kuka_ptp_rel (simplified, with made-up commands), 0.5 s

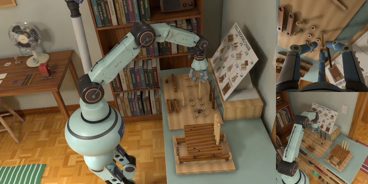R joints -23 48 71 -1 58 21, 574 244 170, 0 1 -100, 100 4 0, 29, tips 0 -23 146, 20 11 146, -20 11 146. Torso joints 320. Base. Camera 379 -1042 1165, -11 77 -63, 99 2 -15

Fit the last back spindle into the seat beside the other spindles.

PTP_REL {A1 0.21, A2 3.28, A3 1.28, A4 0.11, A5 -5.03, A6 -0.18}
GRIP(29.6)
